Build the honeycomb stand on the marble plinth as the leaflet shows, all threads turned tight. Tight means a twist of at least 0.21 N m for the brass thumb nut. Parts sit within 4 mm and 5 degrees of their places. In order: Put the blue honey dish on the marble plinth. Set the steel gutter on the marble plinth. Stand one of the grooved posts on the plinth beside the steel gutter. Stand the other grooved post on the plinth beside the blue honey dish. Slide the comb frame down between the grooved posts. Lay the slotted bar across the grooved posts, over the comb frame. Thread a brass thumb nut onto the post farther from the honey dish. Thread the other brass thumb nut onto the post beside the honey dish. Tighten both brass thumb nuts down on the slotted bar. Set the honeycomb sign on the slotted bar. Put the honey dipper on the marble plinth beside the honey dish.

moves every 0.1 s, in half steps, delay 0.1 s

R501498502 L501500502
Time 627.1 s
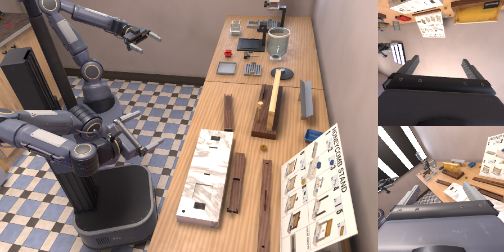C542 R462658423566517573565537433110e353641412 L448661568575518436565493575110e337614589

R501494502 L501496502
R498484501e500486500 L499484502e500484500
R498470501e498470501 L498470501e500468500
R499454502e500456500 L498454501e500456500
R501446502e501450502 L501446502e495456497
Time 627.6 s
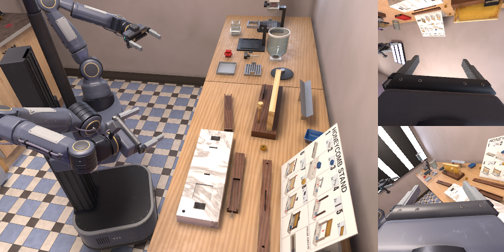C542 R462654423566517573565537433110e353638412 L448657568575518436565493575110e336611589

R501444502e501450504 L501444502e495456497
R499450502e501454502 L499452502e498456499
R499456502e500458500 L499456502e500458500
R501456502e500458500 L501456502e500456500
R501456502e500458500 L500458500e502456501
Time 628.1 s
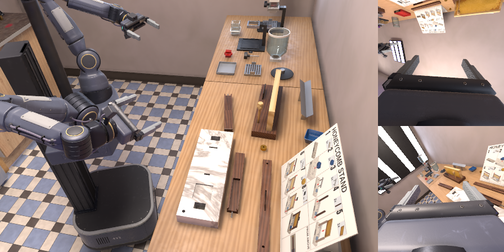C542 R462641423566517573565537433110e353626413 L448644568575518436565493575110e336600588

R501460502e500458500 L500462500e502456501
R498456501e500456500 L499456502e500456500
R498454501e500456500 L499454502e500454500
R499464502e499460496 L499464502e505454503
R501478502e499470496 L500478500e507464504
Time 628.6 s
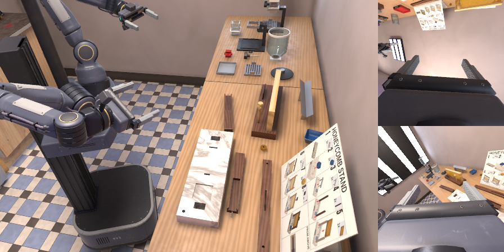C542 R462630423566517573565537433110e353615413 L448633568575518436565493575110e336589588

R501492502
L501500502
hold
hold
hold
R502504501495502504500 L507512510501496504490
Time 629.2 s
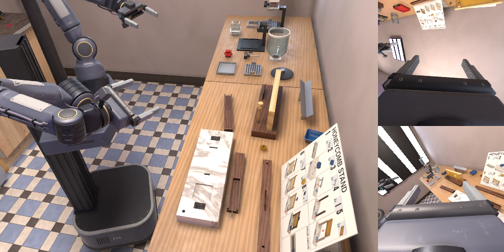C542 R462628423566517573565537433110e353611412 L448631568575518436565493575110e337584589

R509510502492504507500 L517528522503492510500
R515518502485508513500 L533550540503486516500
R521524502478510517500 L545566551504482522500
R525528501473512521500 L554580561506478525500
R527530500471512521500 L555586567506476527500
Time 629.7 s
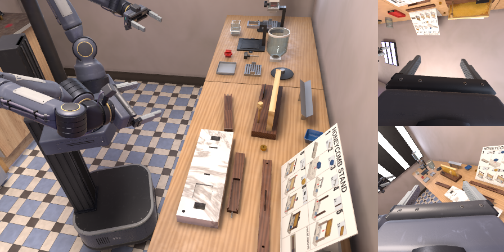C542 R465632423567529568559535427110e355605416 L454641574578527443559498581100e344582592

R527534498471514523500 L556590569506474527500
R527534498471514523500 L555588567506474527500
R525532499471514523500 L554588568507476529500
R525532499470514524500 L554590568507476529500
R524532497471514523500 L553588566507474529500
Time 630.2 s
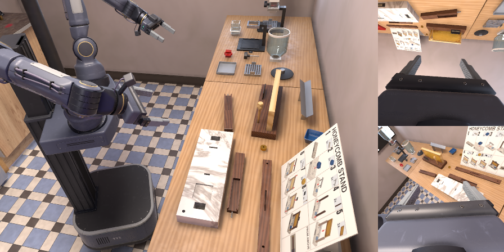C542 R473641423565560546542523412110e367590430 L470666593578551464538506592100e370583603

R524532497470514524500 L554590568507474529500
R522530496471514521500 L552586568506474527500
R522530496471514521500 L549584567506474527500
R522528496471514523500 L544576558507478525500
R522526496471512523500 L538564549506482521500
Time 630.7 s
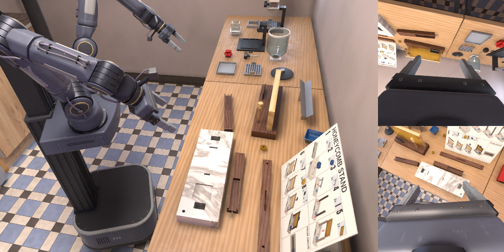C542 R479649422556580523528508404110e375585438 L482687609570569482517509598100e389588608

R517522495475512520500 L525542534505486515500
R511518497478510517500 L512524519503492510500
R506512498486506510500 L502508508501496504500
R502506499492504507500 L499504504
R499502498
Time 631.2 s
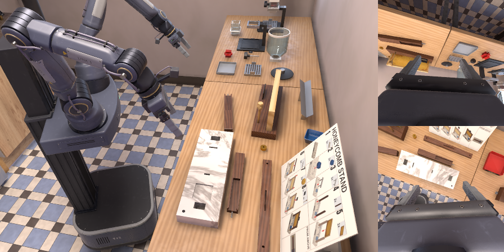C542 R483655421542591500519491402110e386582442 L489697617562578491506507600100e403592605

R500500500498500501500
hold
hold
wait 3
R494498500 L496496501
hold
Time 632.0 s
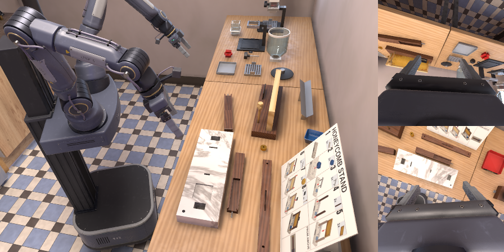C542 R484655421541591499519490402110e386582442 L489697617562578491506507600100e403592605

hold
R498498501
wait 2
B505499494
B515496483
L501500498 B527493470
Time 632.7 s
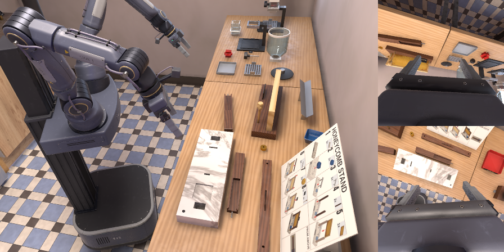C542 R483655420541591498518490402110e386582442 L489697616562578491506507600100e404592605

B537490459
B546488449
B553485439
B560483431
B564481427
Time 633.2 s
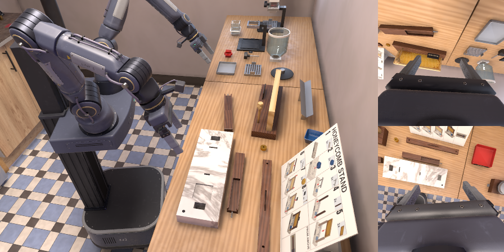C542 R486655400541591492503490401110e394582437 L523697593560578481521507597100e437592595

B566480425
B567479423
B567480423
B563481428
B559483433
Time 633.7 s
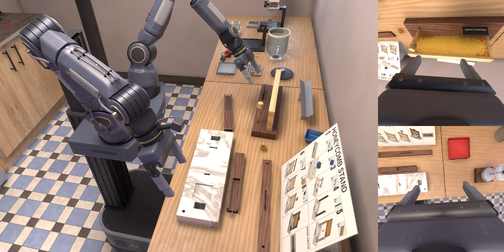C542 R485655364537591481476490403110e405582425 L572697540552578466547507588100e489592566

B553485439
B546487447
B536490459
B527493470
B516497482
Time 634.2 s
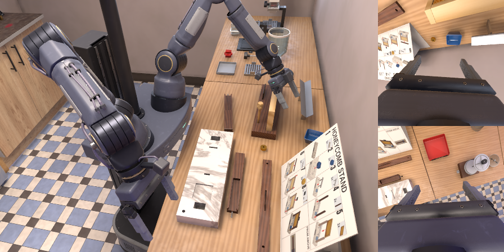C542 R477655337532591474456490411110e412582413 L599697490544578456565507576100e525592531

hold
hold
hold
hold
hold
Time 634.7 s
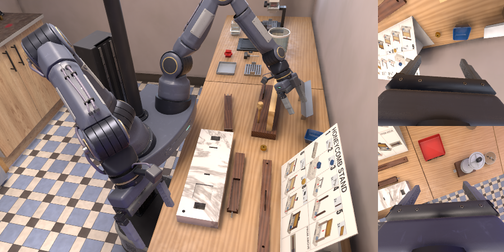C542 R475655335532591473454490412110e412582412 L601697486543578455566507575100e527592530

L508510503503498502500
L519524508505494503500
L535544510509490509500
L548560515512486511500
L558574514516482512500
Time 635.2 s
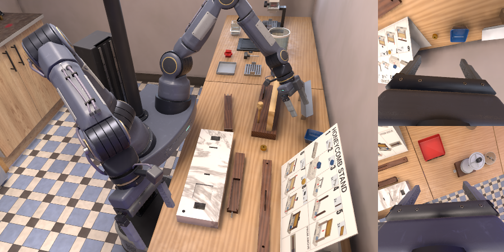C542 R476655335532591473454490412110e413582412 L605702487542581459563506577100e531595525

L561578518516480512500
L556580515515482510500
L546576515513486509500
L529566511510490507500
L517550507505494503500
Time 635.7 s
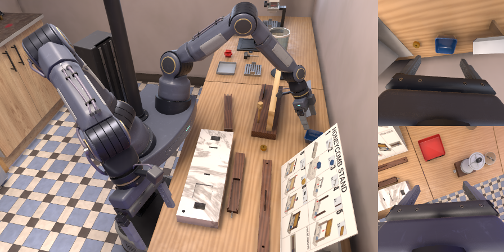C542 R476655335532591473454490412110e412582412 L619722490538589476551501586100e544612504

L508532506502496501500
L502518504
L500506500
hold
hold
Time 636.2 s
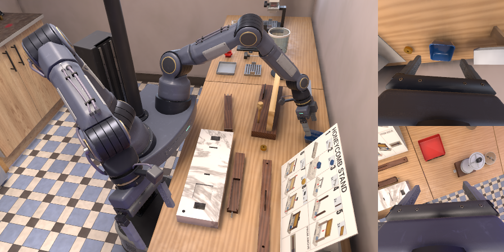C542 R476655335532591473454490412110e412582412 L622730491537591480548500588100e547619501

L499500502
hold
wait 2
L503508500
L507522497
L513538495
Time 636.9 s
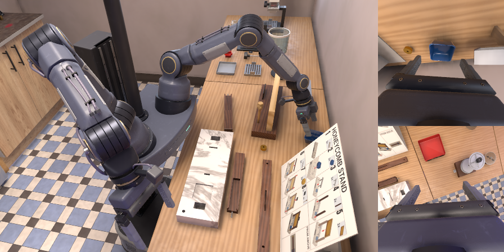C542 R476655335532591473454490412110e412582412 L622731491537591480548500588100e548620501

L519546491
L519546491502500501500
L515540493
L511528495
L507516497
